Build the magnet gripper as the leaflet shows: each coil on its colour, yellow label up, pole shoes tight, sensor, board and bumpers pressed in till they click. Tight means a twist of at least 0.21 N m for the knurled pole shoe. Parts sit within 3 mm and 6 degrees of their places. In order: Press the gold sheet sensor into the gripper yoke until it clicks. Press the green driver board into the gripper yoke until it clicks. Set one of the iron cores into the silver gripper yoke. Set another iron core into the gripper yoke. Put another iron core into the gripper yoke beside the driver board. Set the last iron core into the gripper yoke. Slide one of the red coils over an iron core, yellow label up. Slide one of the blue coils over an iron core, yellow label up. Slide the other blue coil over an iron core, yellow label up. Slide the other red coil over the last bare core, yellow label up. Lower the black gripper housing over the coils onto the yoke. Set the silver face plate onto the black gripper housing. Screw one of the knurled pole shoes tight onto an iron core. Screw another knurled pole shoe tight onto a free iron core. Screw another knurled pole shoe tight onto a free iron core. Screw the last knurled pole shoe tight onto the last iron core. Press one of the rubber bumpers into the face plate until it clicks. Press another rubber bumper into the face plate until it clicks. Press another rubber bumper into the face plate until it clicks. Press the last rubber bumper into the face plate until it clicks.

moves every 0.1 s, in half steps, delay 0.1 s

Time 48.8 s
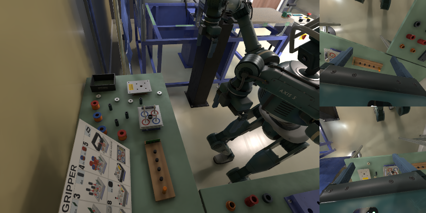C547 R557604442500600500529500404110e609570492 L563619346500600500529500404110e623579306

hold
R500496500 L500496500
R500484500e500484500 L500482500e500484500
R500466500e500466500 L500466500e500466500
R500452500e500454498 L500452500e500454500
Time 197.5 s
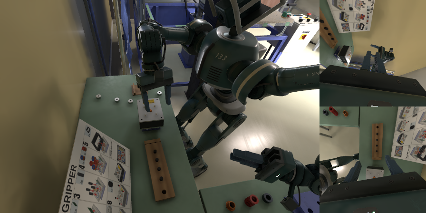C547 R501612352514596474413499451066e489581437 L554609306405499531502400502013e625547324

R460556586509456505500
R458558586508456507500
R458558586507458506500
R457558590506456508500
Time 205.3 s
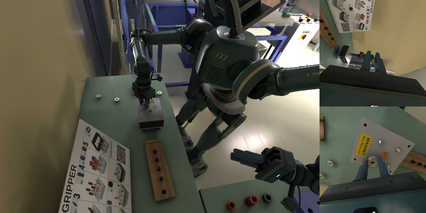C547 R486656393499600499573500432028e475605468 L555609306405499531502400502013e625547324

R499500502
hold
hold
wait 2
R499500502500544500500
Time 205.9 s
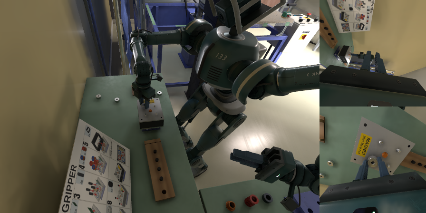C547 R486656393500600500573500432028e475605468 L554609306405499531502400502013e625547324

R499500502502586499500
R499500502502608499500
R499500502502610501500
R499500502502610501500
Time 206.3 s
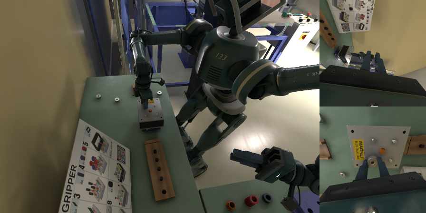C547 R486656393500600500533500406028e475605468 L554609306405499531502400502013e625547324

R499500502502610501500
R499500504502608499500
R499500504502610499500
R499500504502610499500
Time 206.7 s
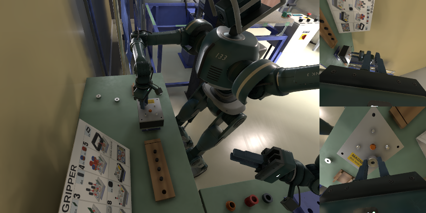C547 R486656393500600500457500410028e475606468 L554609306405499531502400502013e625547324

R499500502502610499500
R499500502504608499500
R499502502504610499500
R499502504502608499500
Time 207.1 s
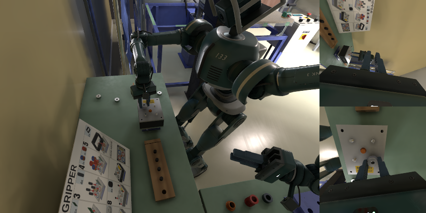C547 R486656393500600500406500467028e475607468 L554609306405499531502400502013e625547324

R499502504501608498500
R499502502502610499500
R501502502502610499500
R501502502502610499500
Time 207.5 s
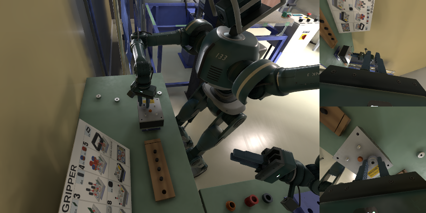C547 R486656393500600500414500552028e475608468 L554609306405499531502400502013e625547324

R499502502501608498500
R499502502501610498500
R499502502502610499500
R499502502502610499500
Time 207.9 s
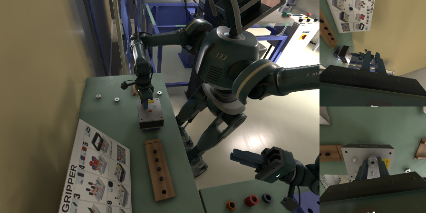C547 R486656393500600499475501597028e475609468 L554609306405499531502400502013e625547324

R499502502502608499500
R499502502502608501500
R499502502502608501500
R499502502502610501500
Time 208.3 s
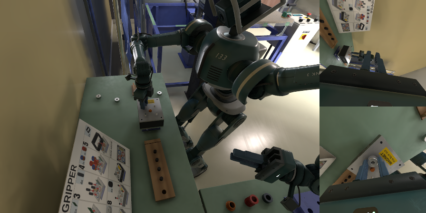C547 R486656393500600499542501591028e476610468 L554609306405499531502400502013e625547324

R499502502502602499500
R499502502502566499500
hold
R499502502500504500500
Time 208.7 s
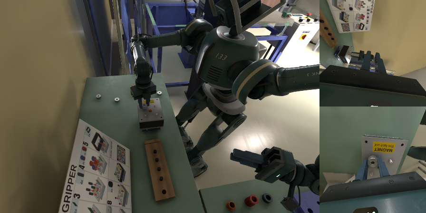C547 R486656393500600499589500546028e476611468 L554609306405499531502400502013e625547324

hold
hold
R500500500500500500500
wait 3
R500500500500500500510
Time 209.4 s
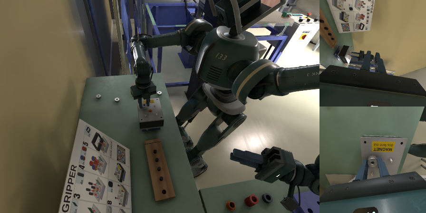C547 R486656393500600499590501543028e476611468 L554609306405499531502400502013e625547324

R500500500500500500506
R500502500500496500500
R500502500500462500500
R500500500500420500500
